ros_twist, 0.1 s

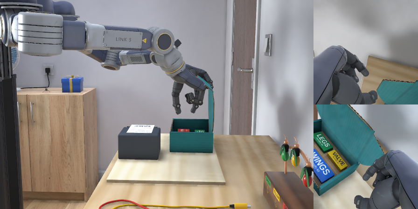R 556 -189 160, -9 20 -97, 91 42 0, 18, tips 15 23 124, 15 70 126, 7 43 74, -10 40 66, -21 39 60. L 637 160 174, 33 -66 -67, -89 -45 0, 18, tips 15 -24 125, 16 -70 125, 6 -43 74, -10 -40 66, -21 -39 59. Base. Camera 524 -1268 347, -5 99 -16, 100 5 0

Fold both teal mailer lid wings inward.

right_twist: {linear: {x: 0.028, y: -0.005, z: 0.007}, angular: {x: 0.38, y: 0.11, z: -0.58}}
right_gripper: {position: 0.018}
right_thumb: {thumb_x: 0.000, thumb_y: 0.000, thumb_z: 0.000}
right_index: {index_x: 0.000, index_y: 0.000, index_z: 0.000}
right_middle: {middle_x: 0.000, middle_y: 0.000, middle_z: 0.000}
right_ring: {ring_x: 0.000, ring_y: 0.000, ring_z: 0.000}
right_little: {little_x: 0.000, little_y: 0.000, little_z: 0.000}
left_twist: {linear: {x: 0.000, y: 0.000, z: 0.000}, angular: {x: 0.00, y: 0.00, z: 0.00}}
left_gripper: {position: 0.018}
left_thumb: {thumb_x: 0.000, thumb_y: 0.000, thumb_z: 0.000}
left_index: {index_x: 0.000, index_y: 0.000, index_z: 0.000}
left_middle: {middle_x: 0.000, middle_y: 0.000, middle_z: 0.000}
left_ring: {ring_x: 0.000, ring_y: 0.000, ring_z: 0.000}
left_little: {little_x: 0.000, little_y: 0.000, little_z: 0.000}
cmd_vel: {linear: {x: 0.000, y: 0.000}, angular: {z: 0.00}}
